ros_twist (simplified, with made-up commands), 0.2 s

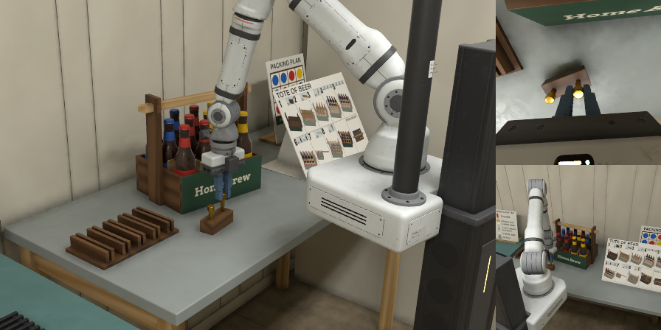R 430 221 84, 0 0 -100, 3 -100 0, 16. Base. Camera -741 1153 733, 71 -61 -35, -65 -76 2

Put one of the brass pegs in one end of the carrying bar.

twist: {linear: {x: 0.001, y: -0.002, z: 0.115}, angular: {x: 0.00, y: 0.00, z: 0.00}}
gripper: {position: 0.000}
cmd_vel: {linear: {x: 0.000, y: 0.000}, angular: {z: 0.00}}
